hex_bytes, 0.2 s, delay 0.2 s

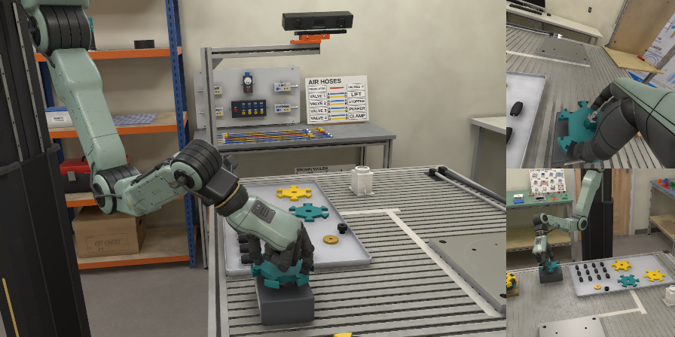R 41 421 716, 10 96 27, 93 0 -38, 50, tips 20 8 149, 19 101 150, 8 54 75, -13 51 67. Base. Camera 517, -1 30 95, 100 4 0

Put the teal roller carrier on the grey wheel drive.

7FF8007F78008008008CA7EC7478017F88B480E800800800800800800800800800
